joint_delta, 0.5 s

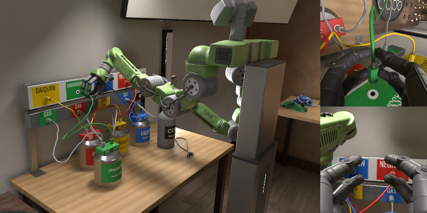R joints -43 -25 33 121 -59 -41 149, 498 4 442, 93 13 34, 12 -99 5, 33, tips 18 -25 147, 18 25 147, -18 25 146, -18 -25 147. L joints -7 46 52 20 75 143 18, 664 306 387, 6 70 -71, 0 71 70, 2, tips 18 8 147, 18 -11 147, -18 -14 145, -18 14 145. Torso joints 705. Base. Camera -502 1256 767, 57 -77 -28, -80 -60 4

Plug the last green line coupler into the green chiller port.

R499500500500500500500499i500500500m500500500r500500500 L502579407486525470524498t500461470i500552454m500546464r500454464 B500500500
